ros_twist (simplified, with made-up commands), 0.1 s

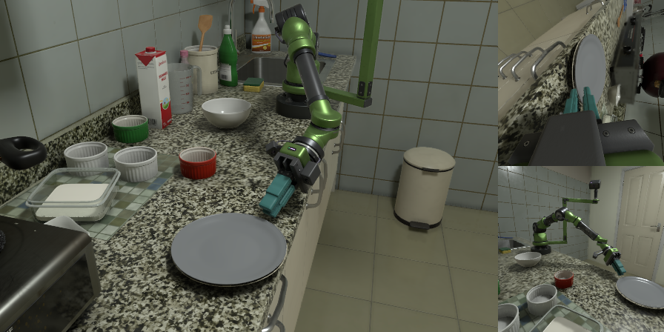R 570 406 46, 85 10 -52, 52 6 85, 12. Camera 1073 879 476, -62 -65 -45, -73 69 0

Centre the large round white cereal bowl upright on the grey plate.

twist: {linear: {x: -0.054, y: -0.004, z: -0.001}, angular: {x: 0.00, y: 0.00, z: 0.00}}
gripper: {position: 0.026}
